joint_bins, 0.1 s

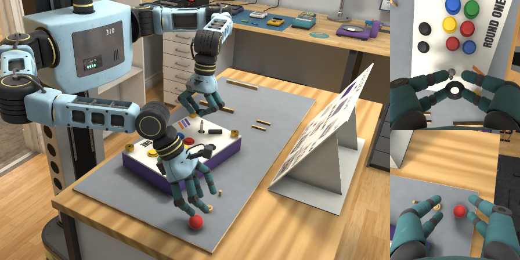R joints 89 37 -92 70 -97 57 -76, 686 -195 85, 49 19 -85, 36 -93 -1, 48, tips 18 -32 131, 19 32 131, -19 32 131, -19 -32 131. L joints 97 32 -90 98 -81 85 -105, 473 62 120, 1 -14 -99, -99 -16 1, 17, tips 19 17 109, 19 -17 109, -19 -19 110, -19 19 110. Torso joints 652. Base. Camera 1082 -743 679, -52 68 -52, 78 63 3

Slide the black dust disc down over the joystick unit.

128 128 128 126 129 128 126 110 128 128 128 128 128 128 128 128 128 128 128 128 128 127 128 127 128 128 128 40 128 128 128 128 128 128 128 128 128 128 128 127 128 128 128 128
